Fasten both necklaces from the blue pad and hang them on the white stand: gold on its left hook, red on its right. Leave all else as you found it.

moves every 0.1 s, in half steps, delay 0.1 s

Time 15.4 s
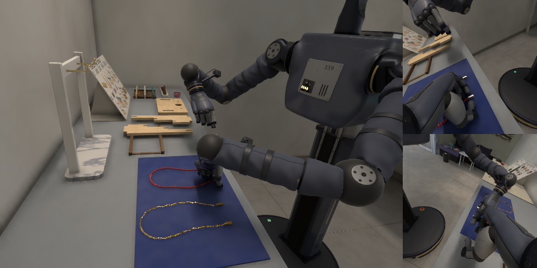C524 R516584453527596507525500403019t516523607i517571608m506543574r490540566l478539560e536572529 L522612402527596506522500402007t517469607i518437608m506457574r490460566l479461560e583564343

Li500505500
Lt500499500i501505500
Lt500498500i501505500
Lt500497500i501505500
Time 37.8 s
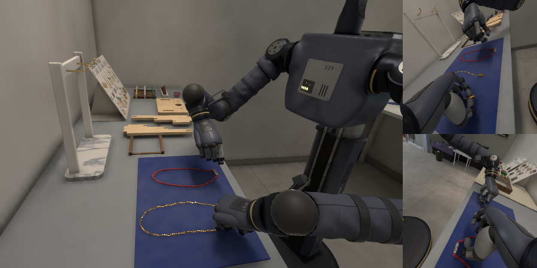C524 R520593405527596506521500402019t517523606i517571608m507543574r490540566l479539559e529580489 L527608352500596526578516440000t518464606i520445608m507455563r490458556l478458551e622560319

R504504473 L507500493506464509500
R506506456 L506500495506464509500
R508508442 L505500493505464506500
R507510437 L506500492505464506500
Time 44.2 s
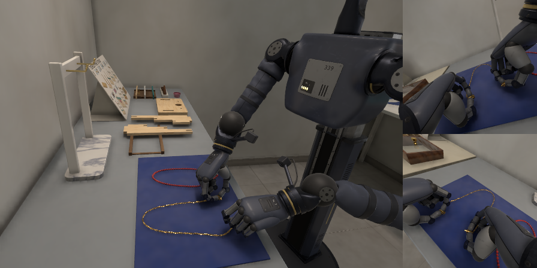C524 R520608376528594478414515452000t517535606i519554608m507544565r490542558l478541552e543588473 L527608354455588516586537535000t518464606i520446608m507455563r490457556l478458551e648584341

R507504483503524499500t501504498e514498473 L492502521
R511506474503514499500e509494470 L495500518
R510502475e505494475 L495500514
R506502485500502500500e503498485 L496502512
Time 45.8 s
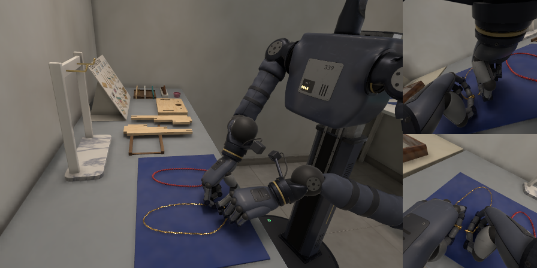C524 R522609369523595479406516470000t518536606i519554608m507544565r490542557l478541552e546587464 L524608360457589512586537535000t519464606i520446608m507455563r490457556l478458551e645588347

R501498496514498505500e477480481 L500498507485494494500
R501498496508498503500 L501498506
Re485488497 L501498503
R501500498
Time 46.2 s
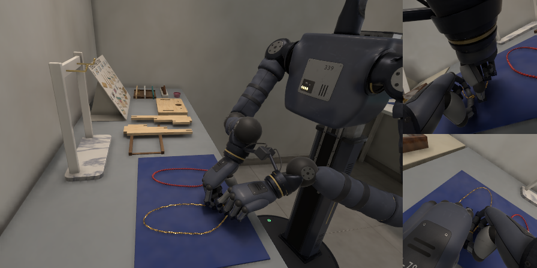C524 R522608369521597487406517470000t518536606i519554608m507544565r490542557l478541552e541582460 L524608361460591503586537535000t519464606i520446608m507455563r490457556l478458551e642590351

R499500497e484490501 L498500503
Re488492499
hold
Rt501503499
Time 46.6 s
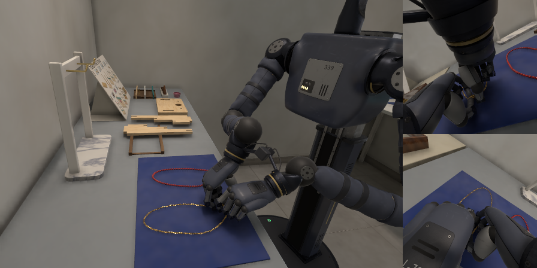C524 R522608368521597487406517470000t517536606i519554608m507544565r490542557l478541552e539581460 L524608361460591503586537535000t519464606i520446608m507455563r490457556l478458551e642590351

hold
Rt501504499i500496498m500500501r500500501l500500501 Lt503490496i501510493l500501501
Rt502508497i501493496 Lt503483491i502516488m500500501r500500501
Rt502511495i502490494m500500499r500501500l500501500 Lt504477485i505521483
Rr500501498
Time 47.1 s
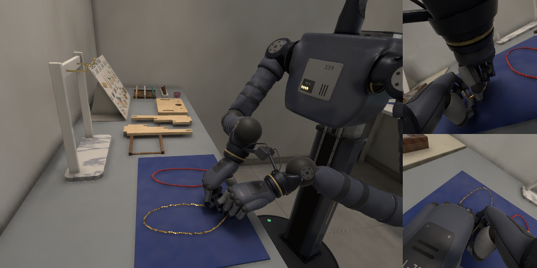C524 R522608368522597487406517470000t518536606i519554608m507544565r490542558l478541553e539581460 L524608362460591503586537535000t519464606i519446608m507455563r490457557l478459551e642590351

R503500499i502489494l500501499 Lt503480488i505519486m500500499r500499499l501499499
R501500498t502512494i503488493m500500499 L501498503t502485492i504515489m500499498r500499498
R502500497t501512494l501500499 L499498504t501488494i503513491l500499499
R503500495t502514492i503486490e493494495 L498500506t501486492i503515489
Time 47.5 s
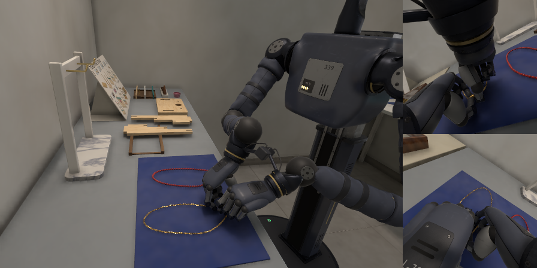C524 R522608368522597487406517470000t518536606i519554608m507545564r490543557l478542552e539581460 L524608362460591503586537535000t520463607i519446608m507455562r490456556l478458551e642590351

R503500495t503516490i504483488e488490496 L497500508t502483490i504517487
R503500492t503518488i504482486e488490496 L496498509500500500500t503481488i505519485
R504500491t503521486i505480484e490490493 L498498510t504479487i505521483m500501501
R505498489t504522484i506478482e494492491 L496498512t504477485i506522481
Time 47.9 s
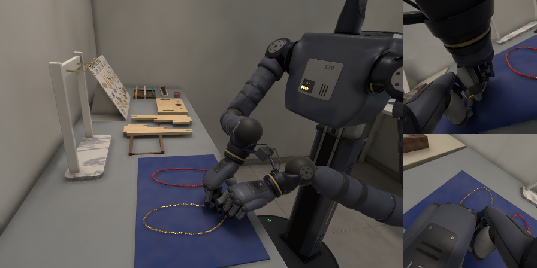C524 R522609368521597487406517470000t518537606i519554608m507544563r490543556l478542551e537579460 L524608362460592503586537535000t519463606i519446608m507454562r490456555l478458550e641591352

R506498487t504522485i505478482m500501499 L497498515
R507498486 L496498517
R507498486 L496498519
hold
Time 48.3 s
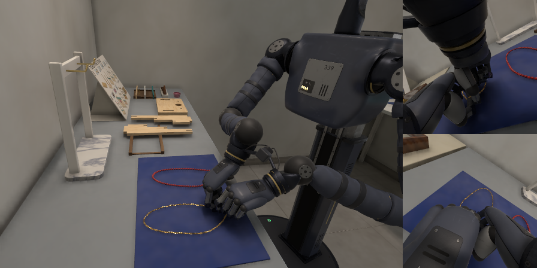C524 R522609367521597487406517470000t517537606i519555609m507545562r490543556l478542551e536578459 L523608362460592502586537535000t518463606i519445609m507455563r490456555l478458550e641591352

R507498490
hold
hold
R505500493 L499500512
R504502498 L500502507
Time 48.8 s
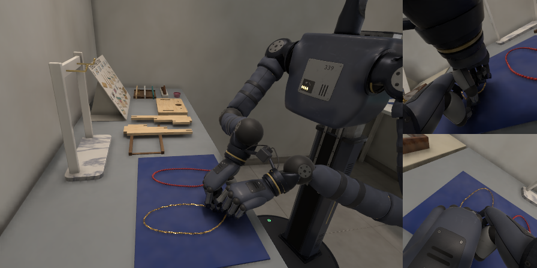C524 R522609367521597487406517470000t516537605i519554608m507545562r490543556l478542551e536578459 L523608363460592502586537535000t517463606i519445609m507455563r490456555l478458550e641591352

R502502501 L501502503
R501502503 L503502499
R499502504 L502502497
R499502504t505520487i505479483r500501499 L503502495t504479487i505521482
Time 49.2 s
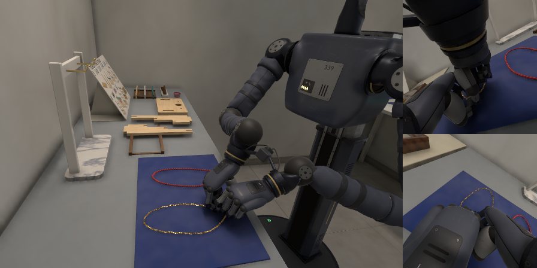C524 R523609367522597487406517470000t517537606i519554608m507545562r490543556l478542551e536579460 L524609363460591503586537535000t519463606i519446608m507455563r490456555l478458550e641591352

R499504504t504516490i504483487m500500499r500501498l500500499 L502502494t503483490i505518486m500499499
R497504505t503512494i503487491 L502502494t502485492i504516488
Rt503513493i503486490 Lt502483490i504518486
Rt503516491i504484488 Lt502480488i505519484
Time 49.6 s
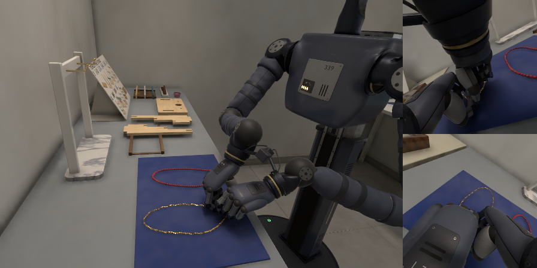C524 R522610368522597487406517470000t518537606i519554608m507545562r490544555l478542550e536579460 L524609362460591503586537535000t520463607i519446608m507454562r490456555l478458550e642591352

Rt503518489i504482486m500500501r500500501 Lt502478486i505521482
Rt503520487i505480484l500500501 Lt503477485i506522481
Rt502517490i504484488 Lt502479486i505521482
Rt501506497i501494496m500500499r500500499l501500500 Lt502482489i505518485
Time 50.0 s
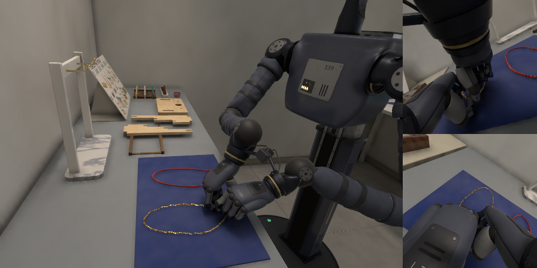C524 R522610368522597487406517470000t518537606i519554608m507545562r490543556l478542551e536579461 L524609362460591503586537535000t520463607i519446608m507454562r490456555l478458550e642591352

R498498503t500499500i500501500m500500499l500500499 L501498496t501484491i504517487
Rt500498500i500502500 L501496496t501486492i504515488
R499496504t500496500i500503500 Lt501487493i504514489m500501501
R499488509t500495501i500504500 Lt500488494i503514490
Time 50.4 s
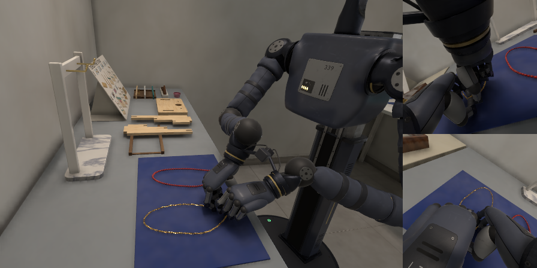C524 R522609368521597487406517470001t518535606i519556608m507545561r490543555l478542550e536579461 L524609362460592503586537535000t519463607i519446608m507454562r490456555l478458550e642591352

R496478517t499489501i498514499m500499505r500497503l500500501 Lt500489494i503513490
R491464540t499490500i498515499m500498507r500498506l501498505
R489458568499500502500i499510499m500499506r500499505l501498507 L500498500t501490495
R500466588494500505500m499500506r500499507l501499505e483512581 L497488501i503512491
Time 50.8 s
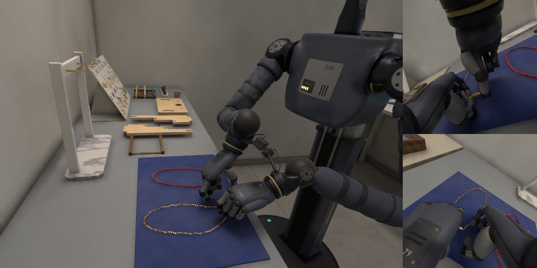C524 R521603374521597487406516470018t518524607i517570608m507544567r490541559l478540553e534579464 L524609362460591503586537535000t519464607i519446608m507455563r490456555l478458550e642591352

R511478596493498507500m499500506l500500502 L494478498499500502500
R522486598492498509500t499500500m500500505r500500504l500500502 L486462495499500504500
R526488596490498510500r500500502 L480448491499500504500
R526492596490498510500 L475428487498500506500t500490495
